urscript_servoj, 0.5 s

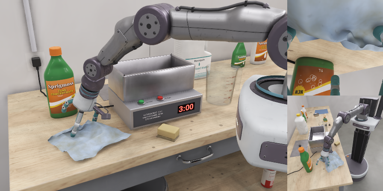R joints 9 82 52 18 -60, 639 -94 27, 45 -7 -89, 58 78 23, 108, tips 0 -61 123, 52 30 124, -53 31 123. Torso joints 801. Camera 165 571 461, 31 -86 -40, -94 -34 -1
servoj([0.1620, 1.4304, 0.9099, 0.3221, -1.0462])
rq_move(25)
set_thumb([0.000, -0.061, 0.123])
set_index([0.052, 0.030, 0.124])
set_middle([-0.053, 0.031, 0.123])
set_torso([0.801])

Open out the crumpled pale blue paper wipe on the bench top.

servoj([0.1761, 1.3784, 1.0218, 0.2697, -1.0554])
rq_move(0)
set_thumb([0.000, -0.069, 0.123])
set_index([0.064, 0.037, 0.121])
set_middle([-0.059, 0.035, 0.123])
